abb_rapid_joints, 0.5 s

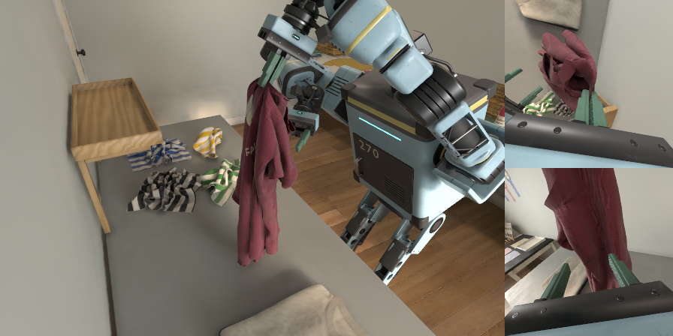R joints -30 141 66 138 28 -51 102, 467 -33 1203, 78 56 -28, 58 -81 0, 69. L joints 149 0 -75 47 88 -104 133, 561 16 1401, 49 -5 -87, 87 -8 50, 3. Torso joints 452. Base. Camera 870 584 1611, -36 -75 -56, -90 44 0
T_ROB_R: MoveAbsJ [-30.3,140.6,66.1,138.2,27.8,-50.6,101.9], vmax, fine, tool0;
T_ROB_R: g_MoveTo 69.0;
T_ROB_L: MoveAbsJ [148.8,0.0,-75.3,46.8,87.9,-104.3,133.2], vmax, fine, tool0;
T_ROB_L: g_MoveTo 3.2;
Set_torso [452.3];
Set_base [0.0,0.0,0.0];

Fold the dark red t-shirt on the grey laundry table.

T_ROB_R: MoveAbsJ [-31.1,142.0,66.6,138.1,26.8,-52.6,103.2], vmax, fine, tool0;
T_ROB_L: MoveAbsJ [148.8,0.0,-75.4,46.8,87.7,-104.2,133.2], vmax, fine, tool0;
T_ROB_L: g_MoveTo 0.0;
Set_base [-0.2,0.1,0.0];
